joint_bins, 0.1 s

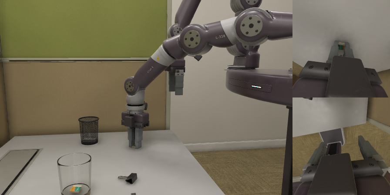R joints 4 -1 37 119 0 25 -4, 326 -208 206, 0 0 -100, 0 -100 0, 94. L joints -37 82 5 44 0 48 87, 495 -143 13, 1 0 -100, 76 -65 1, 19. Torso joints 721. Camera 574 745 335, -13 -98 -16, -99 14 0

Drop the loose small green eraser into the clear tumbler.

128 128 128 128 128 128 128 255 128 127 128 129 128 128 128 0 128
